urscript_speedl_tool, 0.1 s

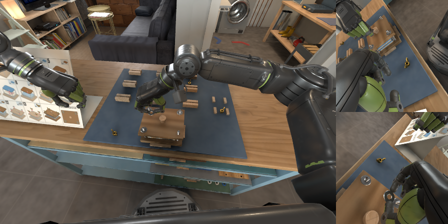R -63 368 295, -3 100 1, -100 -3 2, 11, tips 17 26 107, 19 58 109, 6 45 65, -10 42 58, -22 41 53. L -315 336 290, 0 100 -1, -99 0 12, 17, tips 17 -24 107, 17 -69 108, 7 -43 74, -10 -40 66, -21 -40 59. Base. Head -4 51. Camera 481, 0 78 63, 100 0 0

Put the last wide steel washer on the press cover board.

speedl(in_tool([0.128, -0.186, -0.065, -0.02, -0.06, -0.14]), a=5) # right
rq_move(255) # right
set_thumb([0.000, 0.000, 0.000]) # right
set_index([0.000, 0.000, 0.000]) # right
set_middle([0.000, 0.000, 0.000]) # right
set_ring([0.000, 0.000, 0.000]) # right
set_little([0.000, 0.000, 0.000]) # right
speedl(in_tool([0.000, 0.000, 0.000, 0.00, 0.00, 0.00]), a=5) # left
rq_move(209) # left
set_thumb([0.000, 0.000, 0.000]) # left
set_index([0.000, 0.000, 0.000]) # left
set_middle([0.000, 0.000, 0.000]) # left
set_ring([0.000, 0.000, 0.000]) # left
set_little([0.000, 0.000, 0.000]) # left
set_base([0.000, 0.000, 0.00])
set_head([0.00, 0.00])
